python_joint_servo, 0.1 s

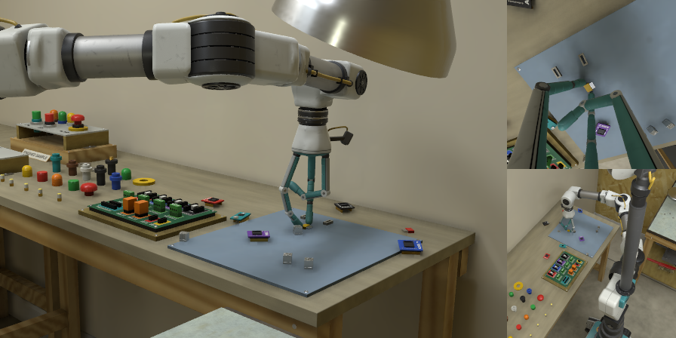R joints 106 61 -113 72 -81 79 -27, 602 -445 14, 0 0 -100, -81 -58 0, 43, tips 0 -20 200, -38 -22 123, -17 10 200. Torso joints 283. Base. Camera -448 -1244 418, 72 66 -22, 67 -74 2
arm.servo_j([1.850, 1.070, -1.967, 1.248, -1.412, 1.378, -0.477])
arm.gripper.move(0.043)
arm.move_thumb(0.000, -0.020, 0.200)
arm.move_index(-0.038, -0.022, 0.123)
arm.move_middle(-0.017, 0.010, 0.200)
torso.move(0.283)
base.move(0.000, 0.000, 0.000)

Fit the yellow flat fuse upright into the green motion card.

arm.gripper.move(0.037)
arm.move_thumb(0.000, -0.016, 0.200)
arm.move_middle(-0.013, 0.008, 0.200)
